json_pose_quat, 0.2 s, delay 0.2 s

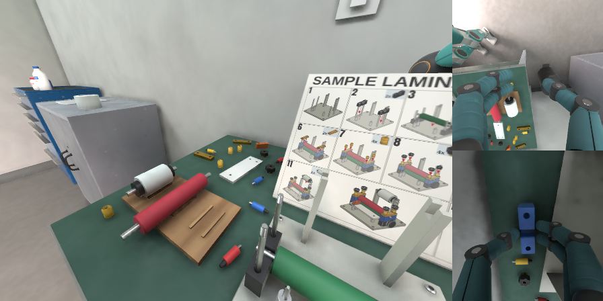R 559 -434 44, 0 0 -100, -87 49 0, 24, tips 0 -21 145, 12 20 147, -12 20 147. L 385 388 224, 0 0 -100, 71 71 0, 44, tips 0 31 145, 12 -31 147, -12 -30 146. Base. Head 0 26. Camera 200 0 267, 90 0 -44, 0 -100 0
{"right": {"position": [0.559, -0.434, 0.044], "rotation": [0.000, -0.507, 0.862, 0.000], "gripper": 0.024, "thumb": [0.000, -0.021, 0.145], "index": [0.012, 0.020, 0.147], "middle": [-0.012, 0.020, 0.147]}, "left": {"position": [0.385, 0.388, 0.224], "rotation": [0.001, 0.382, 0.924, 0.002], "gripper": 0.044, "thumb": [0.000, 0.031, 0.145], "index": [0.012, -0.031, 0.147], "middle": [-0.012, -0.030, 0.146]}, "base": [0.000, 0.000, 0.000], "head": [-0.001, 0.451]}

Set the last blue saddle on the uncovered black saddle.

{"right": {"position": [0.559, -0.434, 0.042], "gripper": 0.003, "thumb": [0.000, -0.012, 0.144], "index": [0.012, 0.015, 0.147], "middle": [-0.012, 0.015, 0.146]}, "left": {"gripper": 0.045, "thumb": [0.000, 0.032, 0.145], "index": [0.012, -0.030, 0.146]}, "head": [-0.002, 0.451]}
